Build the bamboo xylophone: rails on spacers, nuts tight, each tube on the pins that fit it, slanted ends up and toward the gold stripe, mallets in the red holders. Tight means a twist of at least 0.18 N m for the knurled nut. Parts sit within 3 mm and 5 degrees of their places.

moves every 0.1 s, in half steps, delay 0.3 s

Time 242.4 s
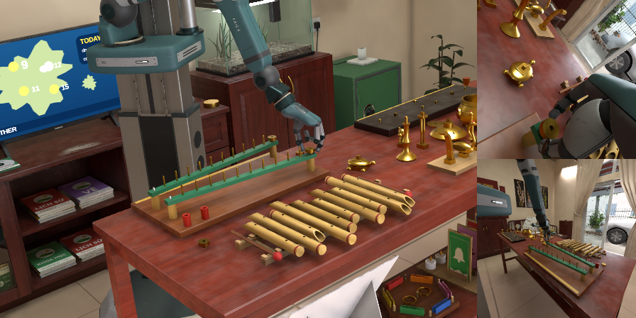C520 R536666706500600500589500454015t506526624i525568626m507544570e473535735

Rt509512499i494488497
Rt510508500i494491498
Rt510507499
Rt510507498i494492497
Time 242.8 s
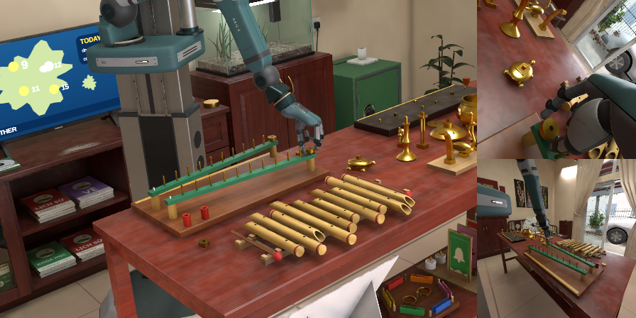C520 R536666706500600500589500453002t501535624i530560625m507544570e473535735

Rt511507498i494492497
Rt512507497i493492496
Rt513508497i493492496
Rt513510497i493491496
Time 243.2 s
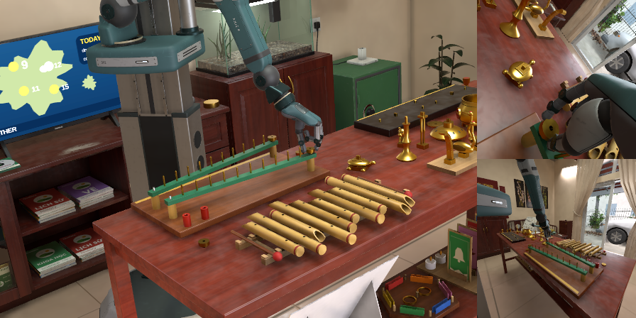C520 R536666706500600500589500454005t503533624i527561626m507544570e473535735

Rt512511497i494490497
hold
Rt505500500i497500500
Rt503497500i498502500
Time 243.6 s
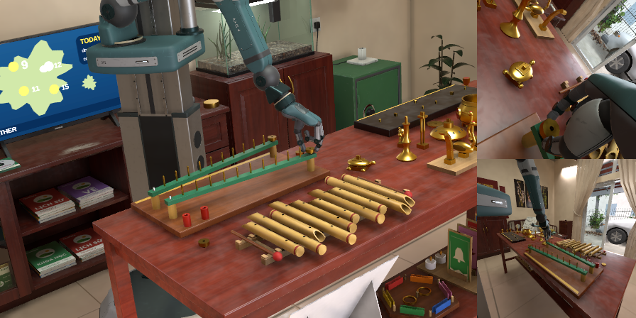C520 R536666706500600500589500454011t512529624i518566625m507544570e473535735

Rt502496499i499504499
Rt498497499i501503499
Rt491499500i508501500
Rt485503500i514496500
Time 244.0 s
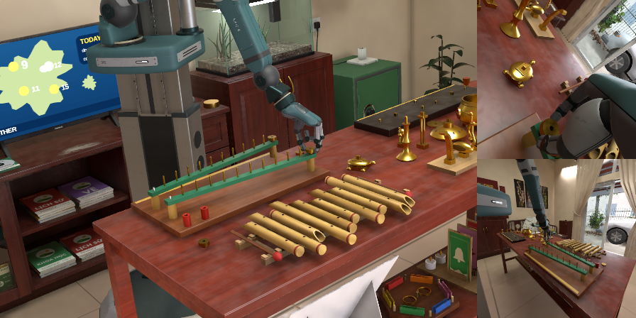C520 R536666706500600500589500454015t517526624i515568625m507544570e473535735

Rt484507500i515493500
R500500500t490509500i509492500
Rt499510500i501491499
Rt507512499i495489498
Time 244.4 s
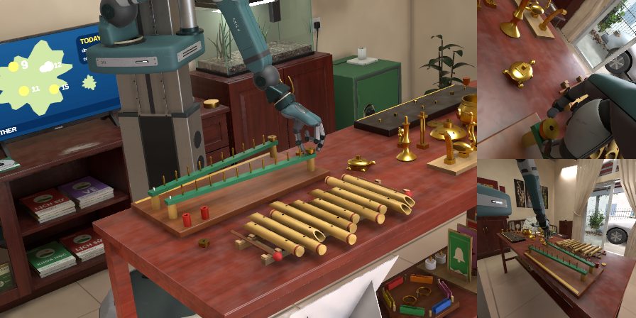C520 R536666706500600500589500454014t505526624i526568625m507544570e473535735

Rt509511498i493488497
Rt510507499i494492497
Rt510507499
Rt511507499i494492497
